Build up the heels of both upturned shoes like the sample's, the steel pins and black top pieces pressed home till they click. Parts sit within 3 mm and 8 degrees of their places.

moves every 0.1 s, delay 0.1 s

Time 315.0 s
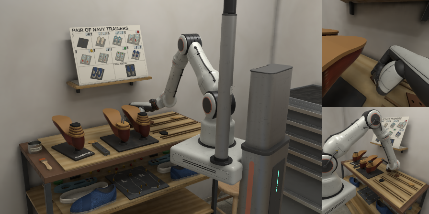C517 R448679728447583480429470563000t530562614i525567676m509562605r486557594l468555584e533554670

R502494500i499505502
R503488504i499504501
R506483508i500502501
R508484511i500498500
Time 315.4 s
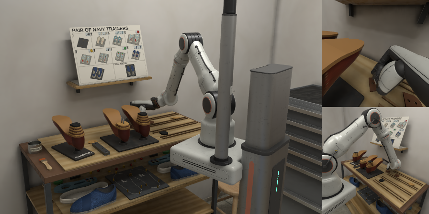C517 R450674730448583480428470563000t530562614i524570677m509562605r486557594l468555584e535552669

R508490511
R506495507
hold
hold
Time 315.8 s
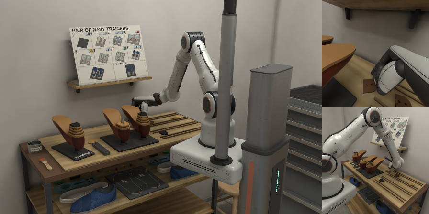C517 R452672734448583480428470563000t530562614i525567677m509562605r486557594l468555584e537551669

hold
R501497498501499498500
R502495498502499496500
R502492497503498493500
R503491496503497491500
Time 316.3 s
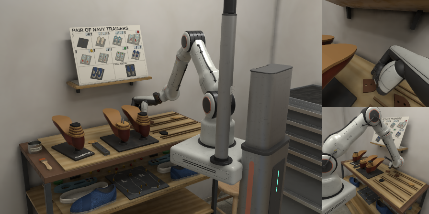C517 R453671733452585481426472562000t530562614i525567677m509562605r486557594l468555584e537549666

R503491497503497492500
R503493499503498495500
hold
R500499499500500499500
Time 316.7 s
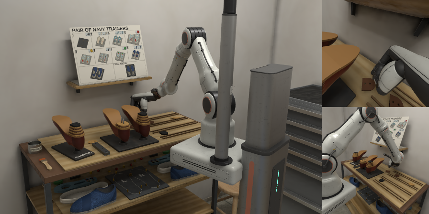C517 R455668733461590483422477558000t530562614i525567677m509562605r486557594l468555584e537546663

R500499499
hold
hold
Rt500500510i499513504m499499506
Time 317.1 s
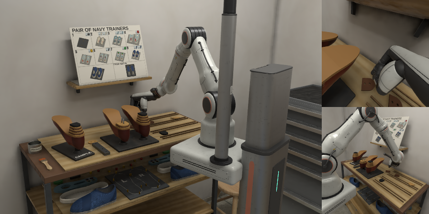C517 R454668733461591483422478558000t530562614i525567677m509562605r486557594l468555584e537545663

Rt497490540i497537507m498506531
Rt494457561i504564504m498537561
Rt493431550i507565498m499572563l501500500
Rt495433522i506539496m502577539
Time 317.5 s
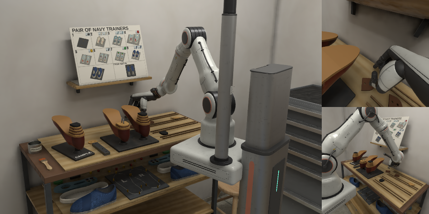C517 R454668733461591483422478558064t524525675i527627682m507595666r486557594l469556584e537545663

Rt498462502i507522495m502547511l501500500
Rt499484497m502524500l501500500
hold
hold
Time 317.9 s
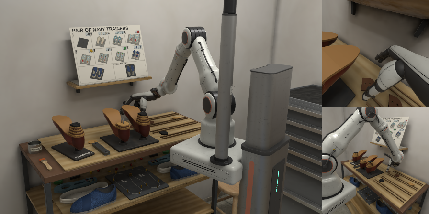C517 R454668733461591483422478558136t522486676i533648677m509646677r486557594l470556585e537545663

hold
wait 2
R501499499t500509502i500497501m500495501
Rt500514502i500491501m500490501
R502499499501500499500t500516501i500488500m500487500
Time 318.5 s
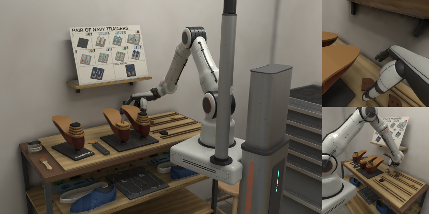C517 R455668733461591483422478558131t522492677i533644678m509645678r486557594l470556585e537545663

R502498500501499498500t500511500i500490500m500489500
R502498500501499498500t499509500i500491500m500488500
R503498500501499498500t499511500i500488500m500488500
R503498499501499497500t500512500i500489500m500488500
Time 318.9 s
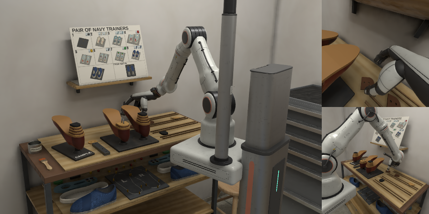C517 R455668733464592483421479557106t521505677i533632678m509631678r486557594l470556585e537545662

R503497500502499496500t500510500i500490500m500488500
R503497499503499496500t500509500i500489500m500488500
R503498498502499496500t500509500i500489500m500488500
R502498497502498495500t500509500i500489500m500488500
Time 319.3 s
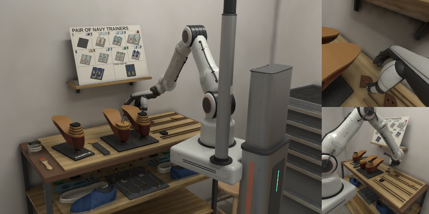C517 R457667733469594486419482555078t521518677i533617678m509616678r486557594l470556585e537543660

R502498497503498494500t500509500i500488500m500488500
R502498496504498493500t500509500i500488500m500489500
R502499495503498493500t500509500i500494500m500495500
R502499496503498494500t500503500i500495500m500497500
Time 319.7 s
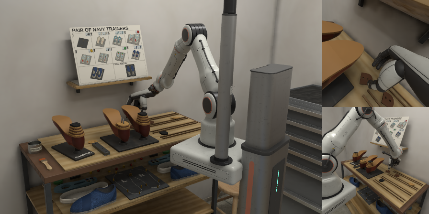C517 R458667731480597489415488552050t521530677i533602678m509601678r486557594l470556585e536541657

R502500496504498494500t500504500
R502501495504498493500t500502499i500496499m500497499r500500499
R502501496504498493500t500502500i500499500m500499500r499500500
R502501497503498494500
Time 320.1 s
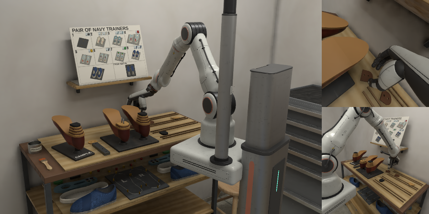C517 R460668730490599494413494549044t521534676i533598678m509599678r486557593l470556584e535539654

R501501497503498495500
R501502497503498495500
R502502498503499495500
R502502499503499496500
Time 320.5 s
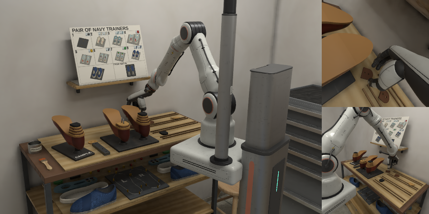C517 R460669730497600498411498546044t521533677i533599678m509599678r485557594l470556585e534539653

R501502498502499497500
R501503499502499497500
R501503499
R501502499501499499500
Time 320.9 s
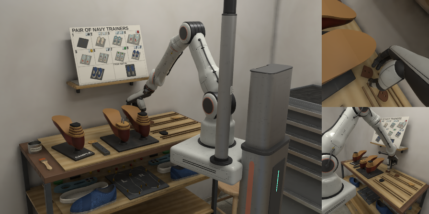C517 R461671730502600501411501545044t521533677i533599678m509599678r485557594l470556585e533539652

R501502499
R501502499
hold
R501500500
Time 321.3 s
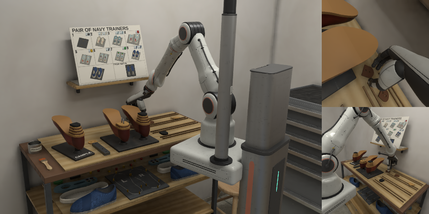C517 R461672729502600502410501544044t521533677i533599678m509599678r485557594l470556585e533539652

hold
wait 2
R498501497
R495504495
R491507493500501499500
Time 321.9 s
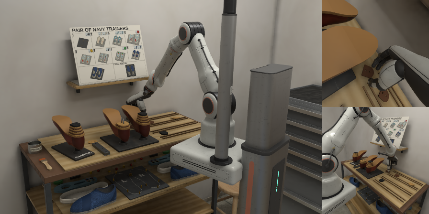C517 R461672729502600502410501544044t521533677i533599678m509599678r485557594l470556585e533539652

R490507492
R493507495500500500500
R498506498t500504500i500496500m500497500
R501504499t500506500i500494500m500495500
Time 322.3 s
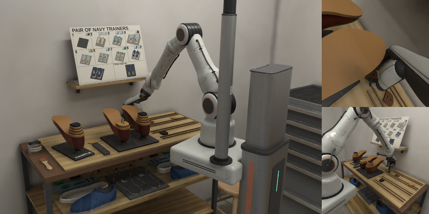C517 R457676727503600502411502545044t521534677i533599678m509599678r485557594l470556585e530541653

Ri500494500m500495500
Rt500506500i500493500m500500499
Rt500507499i500499499m500500499
Rt500507499
